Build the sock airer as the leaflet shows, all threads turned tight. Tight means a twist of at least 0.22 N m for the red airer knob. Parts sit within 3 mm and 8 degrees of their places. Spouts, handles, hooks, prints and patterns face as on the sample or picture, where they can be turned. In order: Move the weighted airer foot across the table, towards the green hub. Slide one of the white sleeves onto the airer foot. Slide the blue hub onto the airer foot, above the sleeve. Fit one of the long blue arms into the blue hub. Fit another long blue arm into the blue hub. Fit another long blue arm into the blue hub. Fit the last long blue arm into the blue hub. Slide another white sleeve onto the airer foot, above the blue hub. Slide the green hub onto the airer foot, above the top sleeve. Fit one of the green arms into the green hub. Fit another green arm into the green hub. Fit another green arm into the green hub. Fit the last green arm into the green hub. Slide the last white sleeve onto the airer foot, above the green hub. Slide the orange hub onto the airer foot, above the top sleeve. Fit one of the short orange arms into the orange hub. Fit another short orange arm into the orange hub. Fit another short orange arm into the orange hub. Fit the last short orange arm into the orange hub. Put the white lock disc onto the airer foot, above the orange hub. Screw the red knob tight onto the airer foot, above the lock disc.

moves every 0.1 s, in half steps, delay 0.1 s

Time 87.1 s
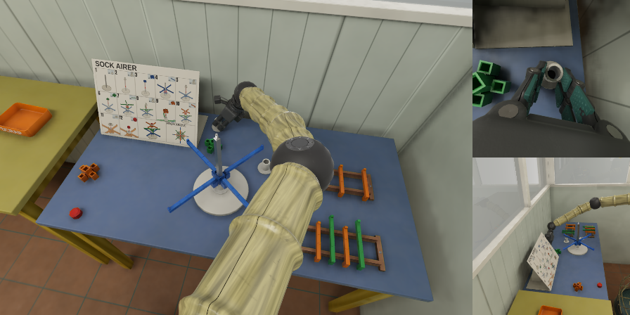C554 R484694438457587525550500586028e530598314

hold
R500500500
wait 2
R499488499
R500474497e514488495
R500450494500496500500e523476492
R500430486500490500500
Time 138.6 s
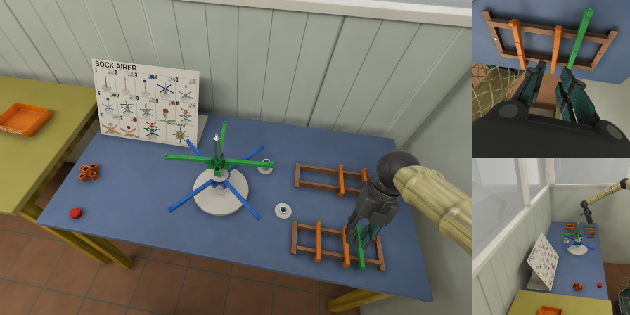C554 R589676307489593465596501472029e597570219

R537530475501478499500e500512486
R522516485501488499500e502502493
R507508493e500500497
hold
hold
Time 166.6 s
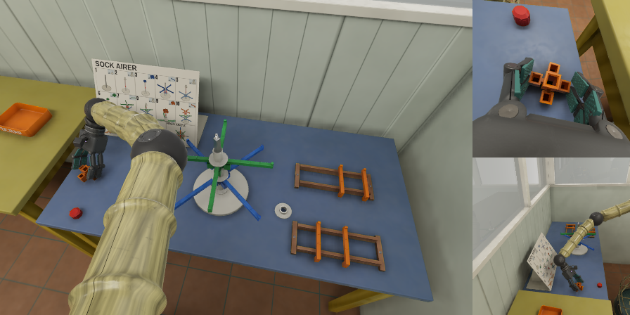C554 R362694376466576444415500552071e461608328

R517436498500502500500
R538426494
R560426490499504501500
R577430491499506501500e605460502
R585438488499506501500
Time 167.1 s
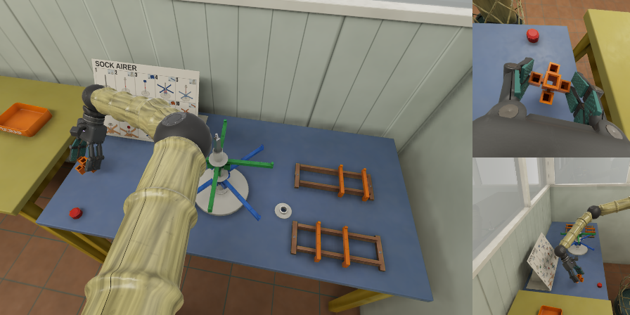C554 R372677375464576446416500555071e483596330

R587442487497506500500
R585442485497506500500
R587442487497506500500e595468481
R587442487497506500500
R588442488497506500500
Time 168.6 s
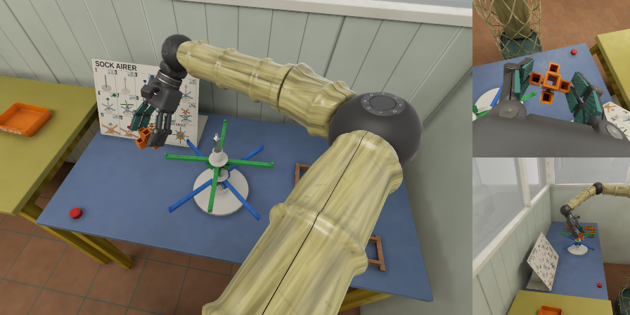C554 R443628364454576453428499569071e553565303

R585442488499506499500e556474446
R584440486499506499500e552476447
R585444491500506500500e546476450
R588474496500506500500
R590496505499506501500
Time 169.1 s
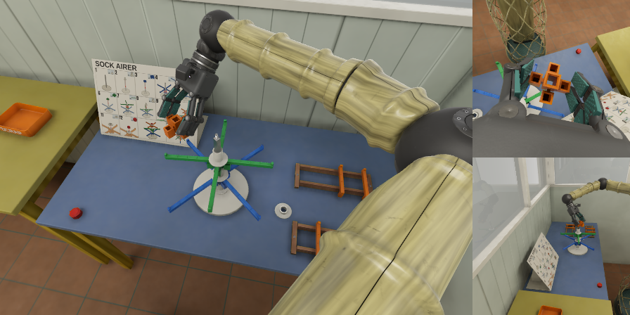C554 R467613361452576456433500574071e567559288

R583510503497504500500
R571514499499504499500e526508467
R548510496e519512476
R530506496e510508488
Re503498494
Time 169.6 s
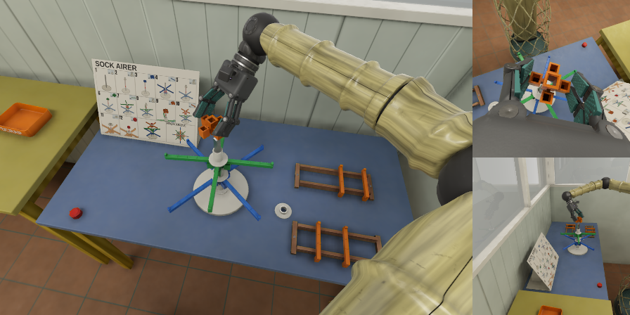C554 R487616361450575457435500576071e573561280

R501502501
hold
hold
hold
hold
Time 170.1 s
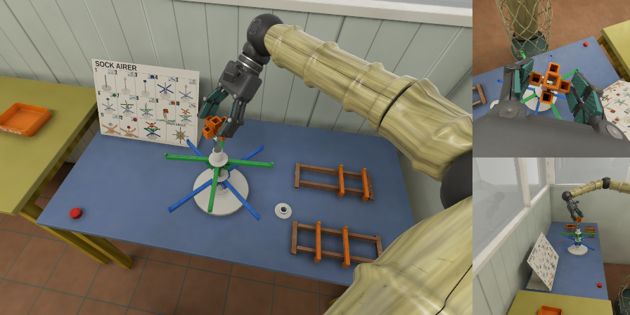C554 R488616361450575457435500576071e573560280

R496498498
R496498498
hold
hold
R499506499
R497514497
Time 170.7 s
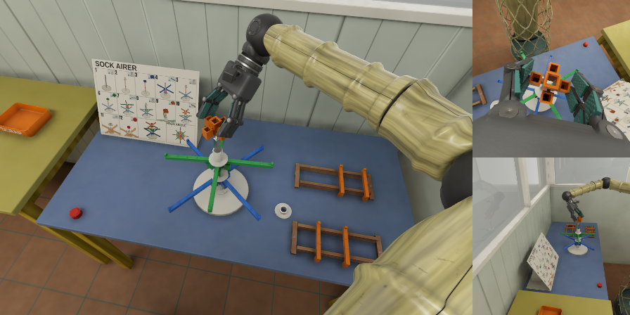C554 R487616361450575457435500576071e573560280

R499518499
R499518499
R497518500501502499500
R497518500
R500518500
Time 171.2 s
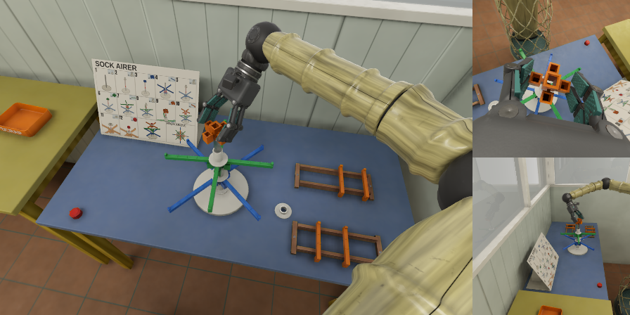C554 R487621360450576458436500577071e573562280

R500518500
R500522500
R499528499
R497534500e498524504
R497538500e497522506
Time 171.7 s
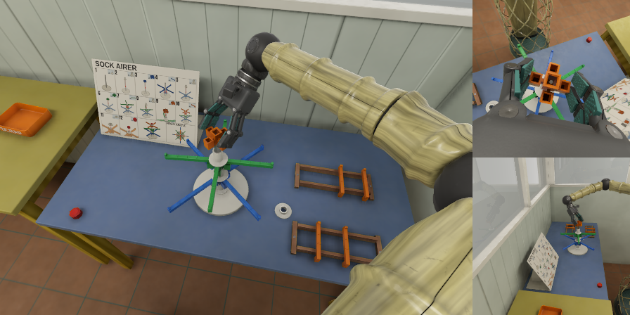C554 R487628360450576458436500577071e573565281

R499534499e497518506
R499524499e500512500
R497516500
R497514500
hold
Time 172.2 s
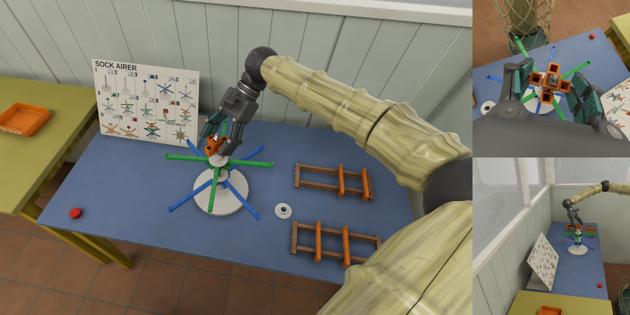C554 R487635360450576458436500577071e573568281

hold
R499500499
hold
R499500499500498500519
hold
hold
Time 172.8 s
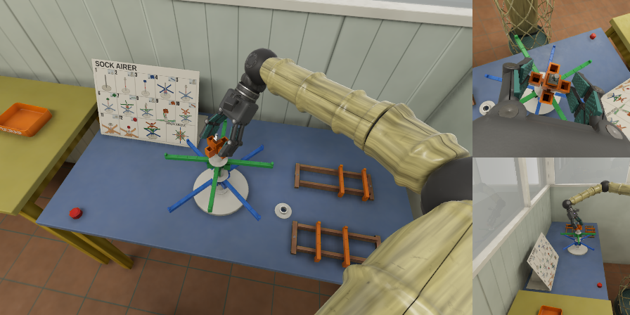C554 R487636360450576458435500576088e572569281

hold
R500498500
R504492504
R511484512
R525472520
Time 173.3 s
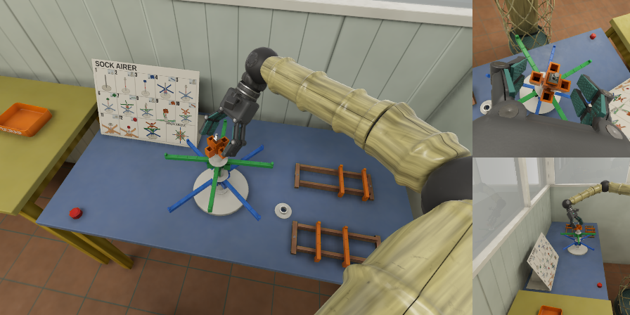C554 R488634361450576458435500576090e572568282

R539464524
R558472508503496497500
R574490485506490494500e520492472
R580510462506486492500e531498454
R579526447506484492460e534500448
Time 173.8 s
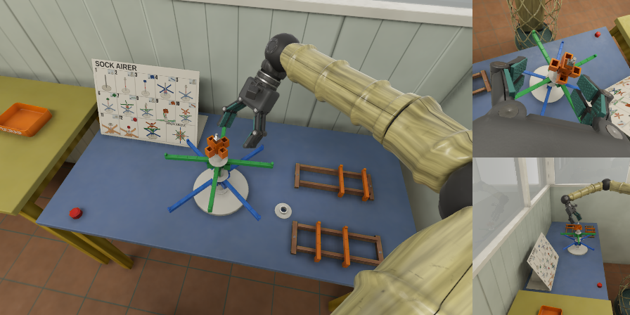C554 R505630360456579457431500572090e576565275

R578534442509482492460e537502440
R578534442509482492460e535504439
R576538441509482492460e534510437
R576538441509482492477
R576540444509482492500
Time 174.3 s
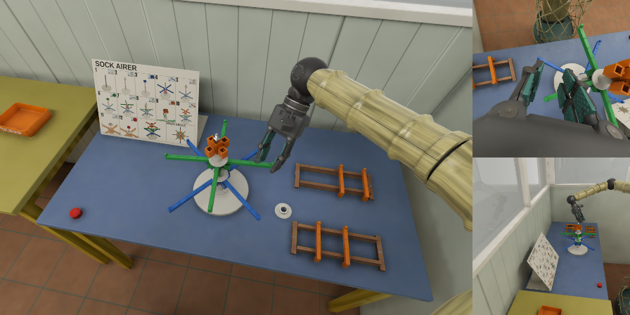C554 R527640344469585458420500560030e586566258

R575542445510482493500
R574544444510484493500e527512430
R574544444510484493500e524518433
R572546445510482493500
R572546448510482493500
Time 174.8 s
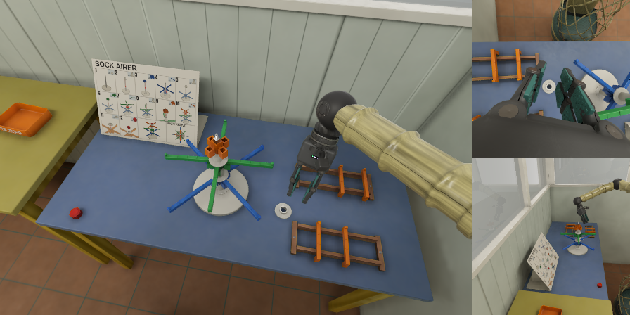C554 R548653329481591463411500546030e593569239

R569550448511482495500
R571550447511484495500
R571552447510484496500e512518434
R569554448510484496500
R568554449511484495500
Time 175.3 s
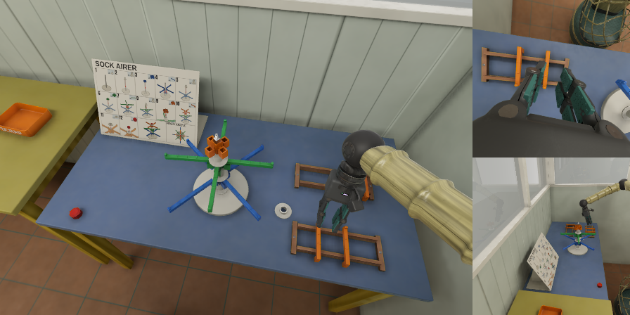C554 R568668314490595470405500531030e597572221

R566552451513482496500
R558548456510484496500
R549540464509488497500
R533526477506492497500
R520514484504496499500
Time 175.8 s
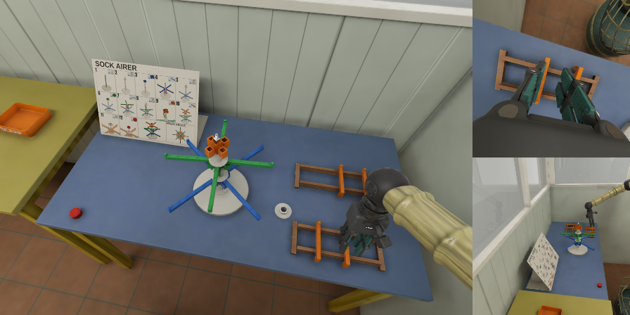C554 R583680304496597477402500518030e598574208

R507504493
R502500496
hold
R497498503
R497502503
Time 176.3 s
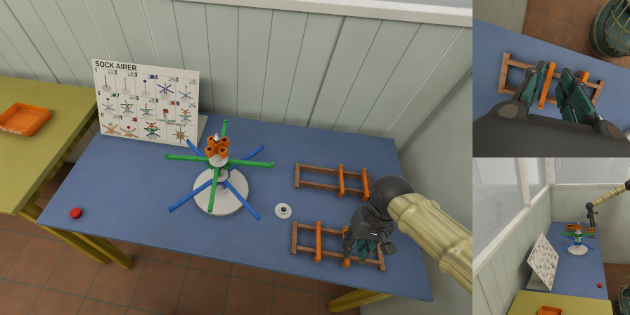C554 R584681303496597478402500518030e598574206

R499512501
R500526500
R500540500
R499546499e498518516
R497536500
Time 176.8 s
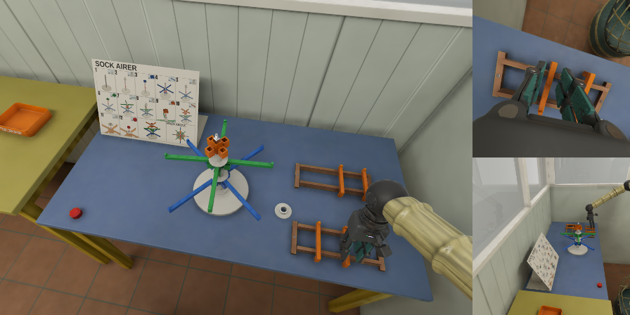C554 R585689303496597478402500518030e598576210

R499524499
hold
R497502500
R497498500500500500470
hold
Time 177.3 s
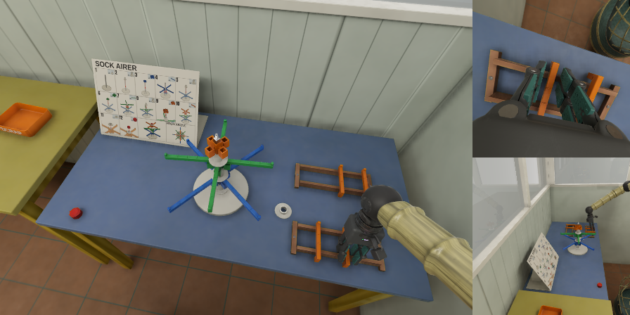C554 R584692303496597478402500518025e598577211

hold
hold
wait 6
R500488500
R499474501
R496452501500502500500
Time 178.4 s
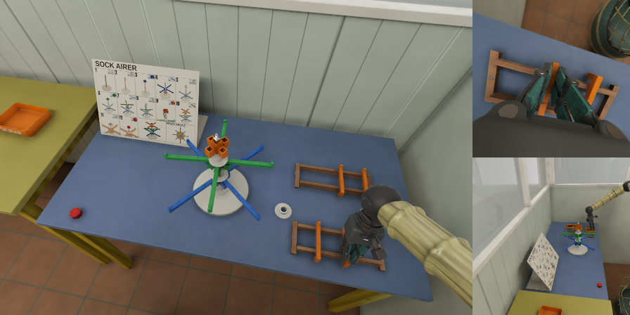C554 R585691303496597478402500518011e598576210

R491434503500506500500
R477420511500516500500
R458416520499530499500
R443428527497544500500
R431442532499552501500
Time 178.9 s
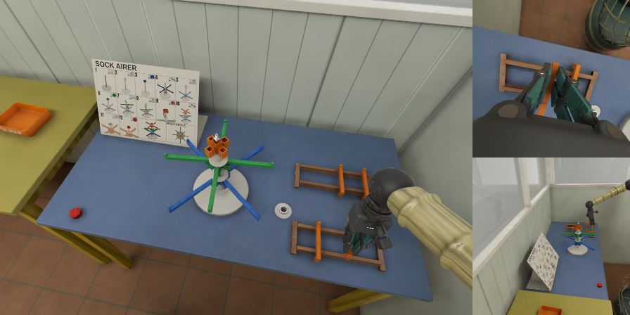C554 R578671306493598479406500535011e598572207

R428448532500554500500e498496513
R430448534500554500500e500498514
R427450534500554500500e500494517
R426450538500554500500e498492521
R427450536500556500500
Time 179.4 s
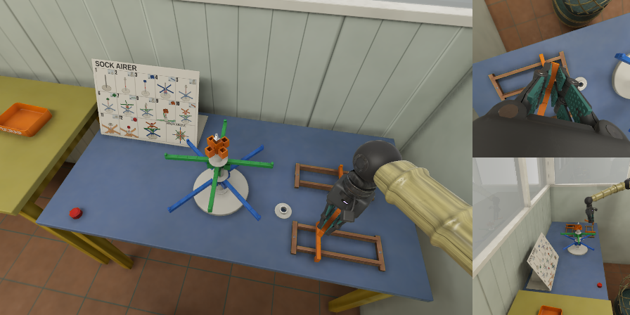C554 R559657315484598485435501576011e598570212

R427450534500556503500
R430448534501554501500
R430448534500554500500
R428450535500554500500
R427450536500556500500e496488531
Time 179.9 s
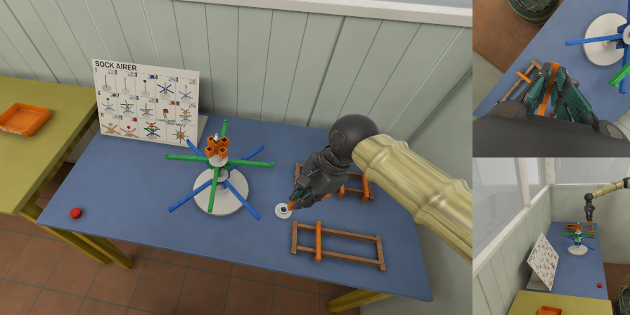C554 R539643325478598496483500598011e597566219

R428450535500556500500e495490535
R430450534501554501500
R430448534501554501500
R430450534500554500500
R428450535500554500500e489480552
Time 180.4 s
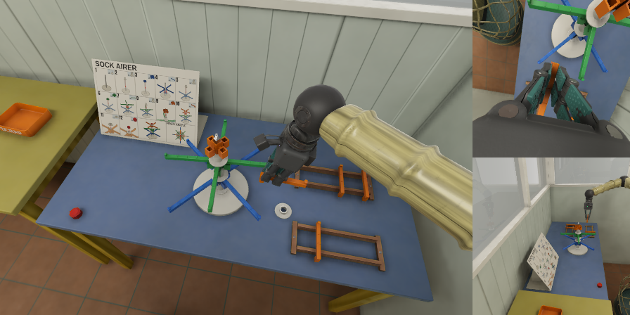C554 R520629334479597508534500594011e595561230

R430452536500554500500
R431462538501550501500
R433474539501544501500
R442492538500532500500
R455508537500520500500e477498560
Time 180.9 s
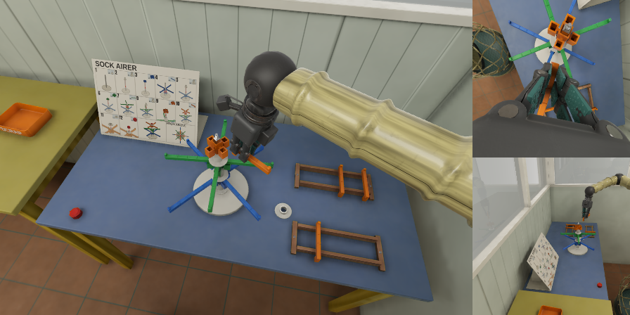C554 R501619344484597516572500569011e589554248

R470514529
R483514517501502501500
R493506507
R497500503
hold
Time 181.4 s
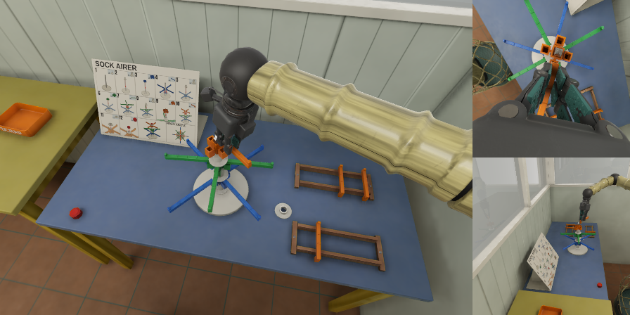C554 R495622350485597518577500564011e587555254

hold
hold
hold
R499508499
R499516499
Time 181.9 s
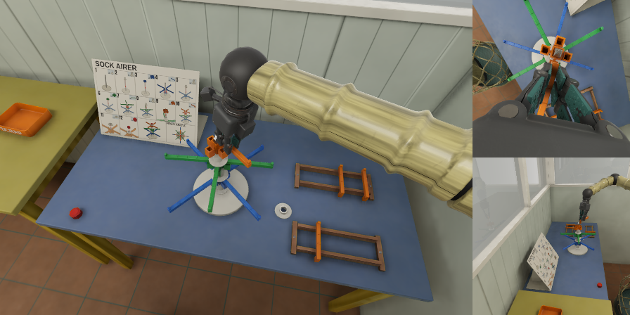C554 R495623350485597518576500564011e587555254

R500520500500502500500
R500520500
R497518500503500500500
R497518500
R499518499501500501500
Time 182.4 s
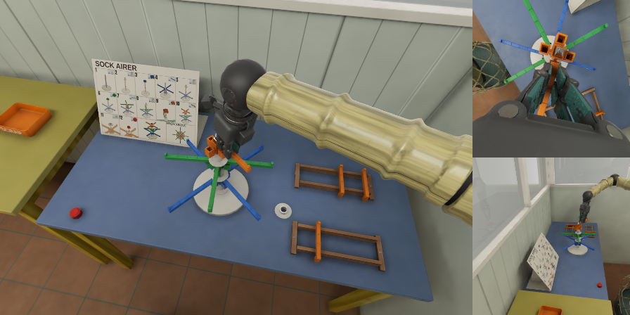C554 R495627350485597519577499564011e587556254

R500524500
R500532500500500500500
R499536501501500501500e503522497
R499526499
R499520499501500501500
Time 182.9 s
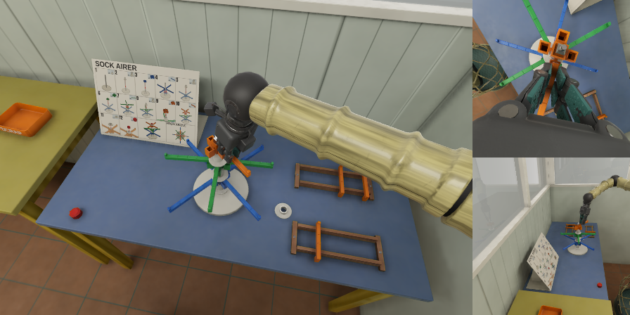C554 R495632350483596522577499564011e588560252

R497516500
hold
hold
R497508500497498500510
R497500500497498500518
hold
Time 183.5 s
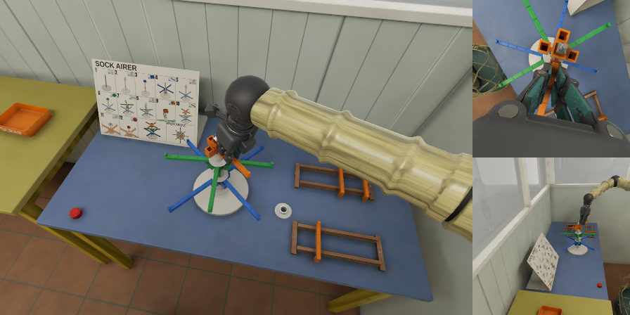C554 R495633350482596522577500564018e588560252

R499496499500500500500
hold
R501496499
R503490497
R506478492
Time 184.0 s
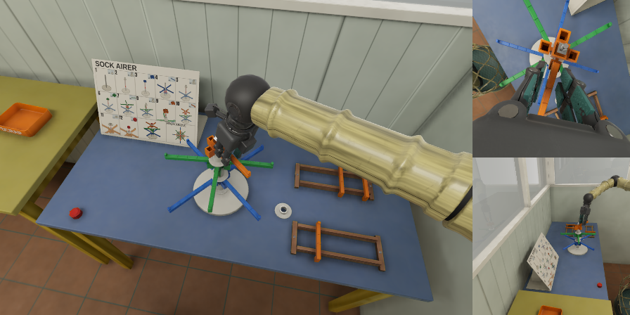C554 R496632350482596522577500564029e589559251

R510458482
R522444474499502499500e512488464
R545446466496508496500e517488448
R565460461492514494500e515492444
R582486455486522491500
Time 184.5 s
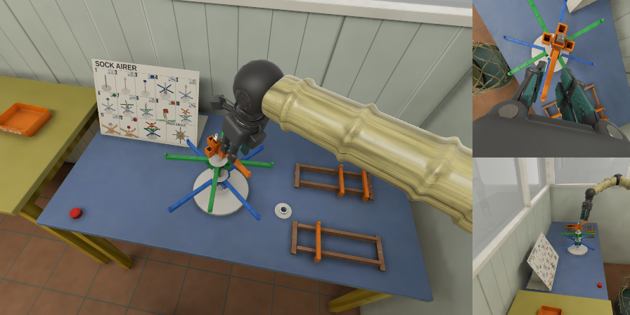C554 R503620343485597521579499561029e592556240

R590512455483526488500
R589536457480528488500
R583554460479528490500e511518462
R579564461480526491500e509526466
R575568459480526491500
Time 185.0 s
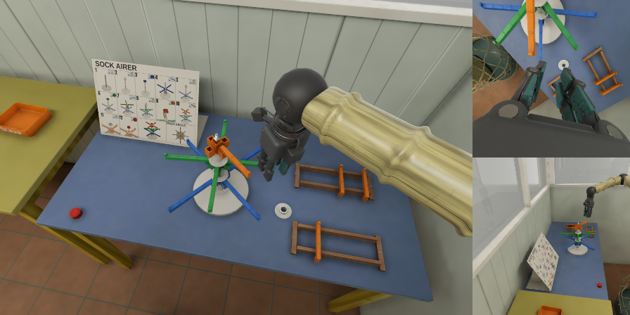C554 R527628331496600507592501540029e596560227

R573570461482526492500
R570570461482526492500
R566572462480526494500
R563576465482526495500e502524490
R559580466480526497500e502526496
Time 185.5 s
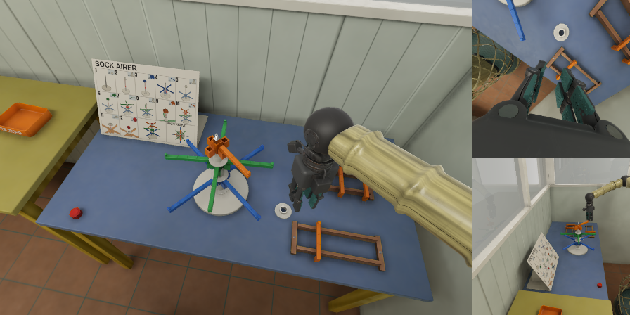C554 R547648320501599489599501516029e597565221

R553584466480526497500e500524503
R547588469480526497500e500524511
R540588470480526500500
R535578475484522501500
R527566479487518501500
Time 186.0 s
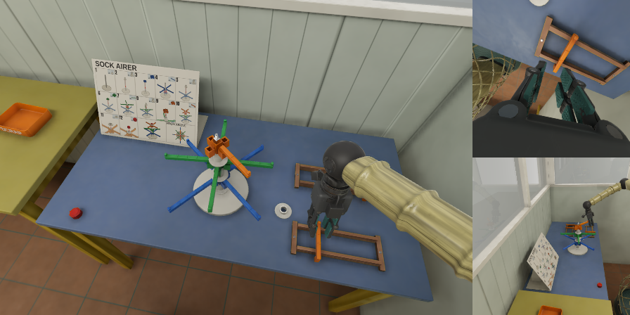C554 R560672312497595470600501491029e597571223

R516546485492512500500
R507528490494508500500
R504512496
hold
hold
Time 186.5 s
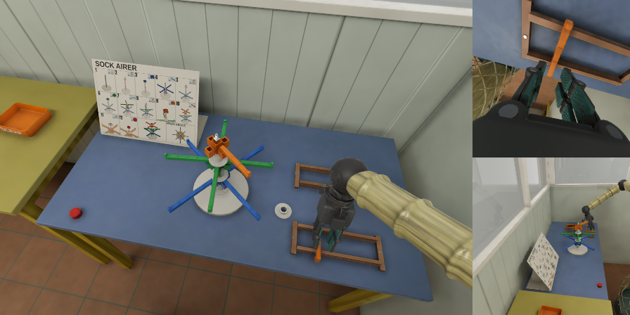C554 R564681309493593465598500482029e596573225

hold
R499512501
R499526501
R499540501
R500546500e497518514
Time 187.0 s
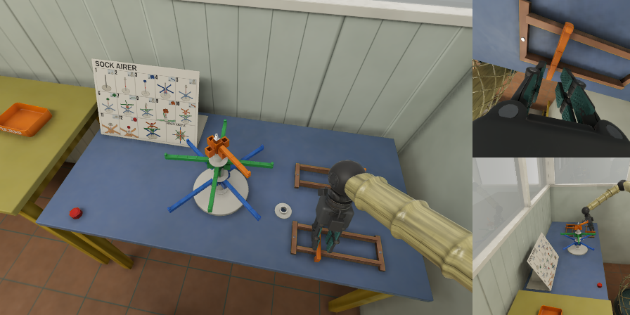C554 R564687309493593465598500483029e596574228

R499538499e497518511
R497524500e498512504
Re498506504
hold
R500498500
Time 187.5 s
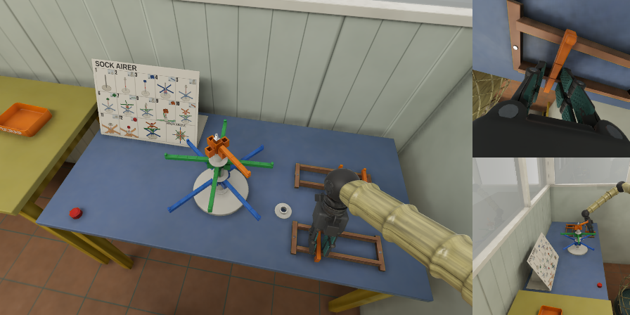C554 R564693309493593465598500483029e595577230

R500500500500500500470
hold
hold
hold
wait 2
R499488499
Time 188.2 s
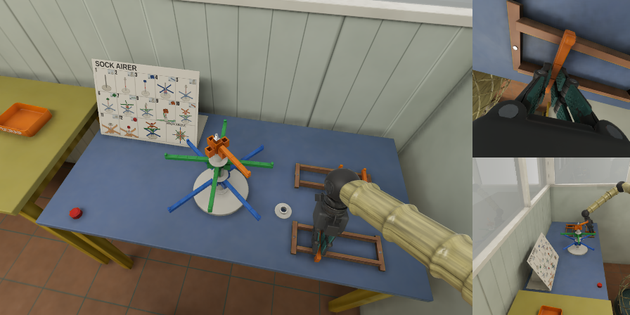C554 R564693309493593465598500483011e595577230

R499474499
R497450503
R493430507
R481418521500494500500
R469414537499488499500e497480520
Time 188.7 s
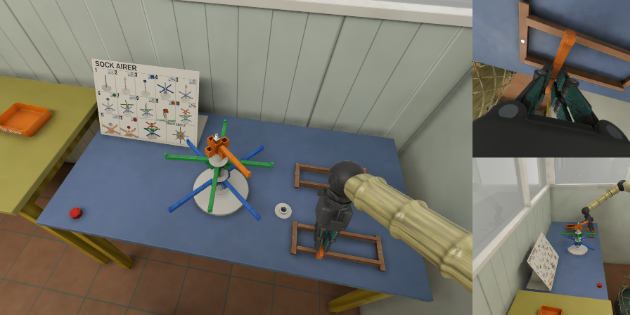C554 R563681310494594465599500483011e596572227

R455420554499484499500
R448432561497482500500
R445436567499480501500
R445438567500480500500e478480573
R443438568500482500500e476478573
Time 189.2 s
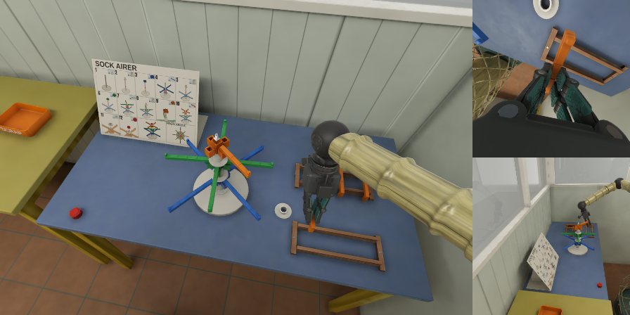C554 R551660326500593464600500500011e592566243

R443438568500482500500e473474573
R440438568500480500500e470476573
R438440565500480500500e466474574
R436442564500480500500e464472570
R432444562500480500500e462476570
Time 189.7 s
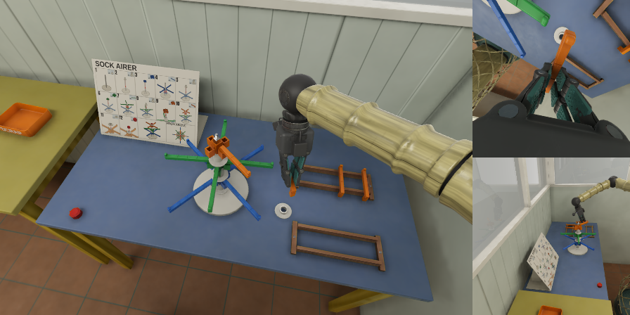C554 R534644344506593465598500518011e583558263

R429448559500480500500e457478571
R425450558501480499500e454474568
R419454555501480499500e450478570
R417456552500480500500e446480571
R414460549500480500500e443480568
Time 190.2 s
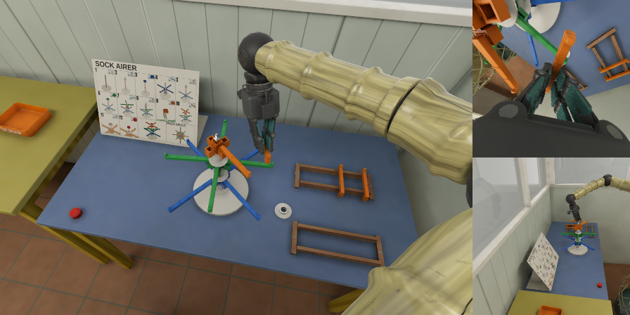C554 R514630360514593467593500537011e570552283

R411462546501480501500e439476566
R408466543501478501500e431452563
R407468542500480500500
R403472537500482500500
R407480530501482501500e437484549
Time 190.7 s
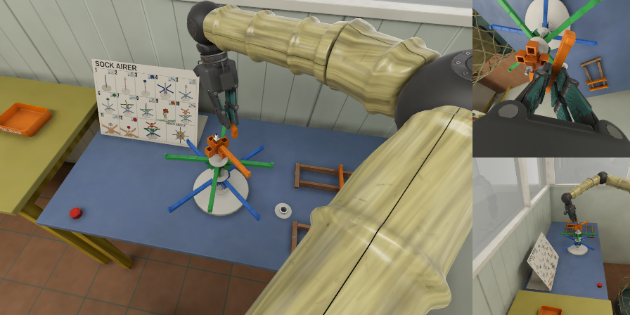C554 R489620372520593469584500554011e551542301

R433498511501482501500e460500533
R461514491500486500500e484510515
R486520483500492500500
R503518483
R507508490
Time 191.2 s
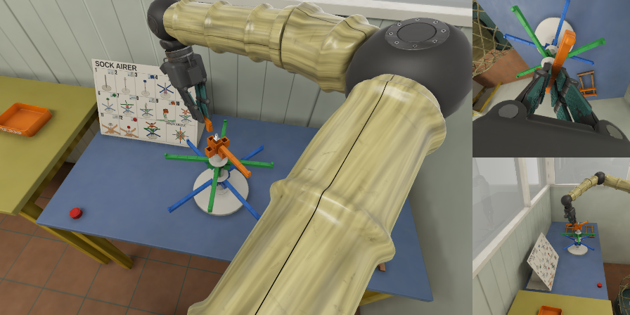C554 R476622373523593472577500564011e546543305

hold
hold
hold
R499508499
R500514497
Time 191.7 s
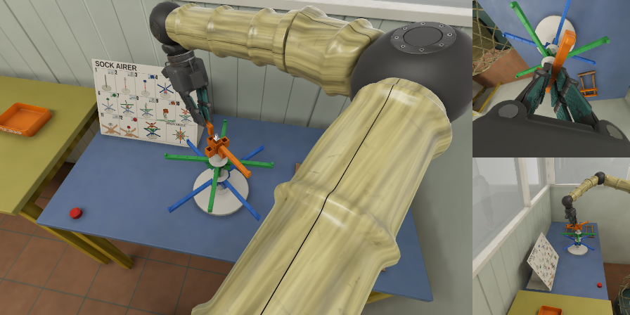C554 R477622372523593472577500564011e546543304

R499518499
R497518500
R499518499
R499516501
R499516501e498514504
